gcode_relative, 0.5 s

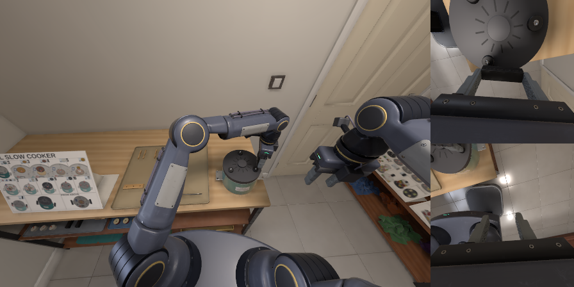R 279 -264 1221, 0 1 -100, 0 -100 -1, 48. L 473 -157 1055, -1 0 -100, 99 -11 -1, 75. Base. Camera 51 7 1592, 67 8 -74, 11 -99 0

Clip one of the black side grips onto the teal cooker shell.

T2 G91 G1 X8.7 Y-38.8 Z-53.1 A-0.1 B0.1 C11.5 S60.6
